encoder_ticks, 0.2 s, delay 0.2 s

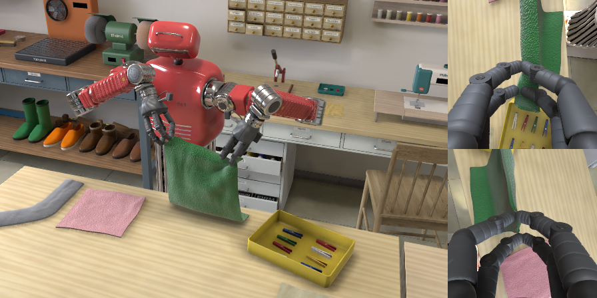R joints 95 -3 -60 95 73 -86 89, 445 218 296, 26 56 -79, 95 -2 30, 0, tips 17 -18 145, 18 -1 144, -18 4 147, -18 -5 148. L joints -10 95 41 100 120 -95 24, 421 453 279, 22 -41 -89, -98 -11 -19, 0, tips 18 4 146, 18 -5 147, -18 -12 144, -18 5 143. Torso joints 397. Camera 1613 1100 1074, -76 -43 -49, -50 87 2
3125,2017,1361,3126,2877,1064,3062,0,17,-18,145,18,-1,144,-18,4,147,-18,-5,148,1932,3130,2515,3182,3413,965,2319,0,18,4,146,18,-5,147,-18,-12,144,-18,5,143,397

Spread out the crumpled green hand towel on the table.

3109,2022,1346,3118,2853,1084,3045,0,18,8,132,18,-35,118,-18,-36,116,-18,36,116,1912,3138,2499,3176,3406,1004,2297,0,18,-24,127,18,36,116,-18,20,124,-18,-25,123,397
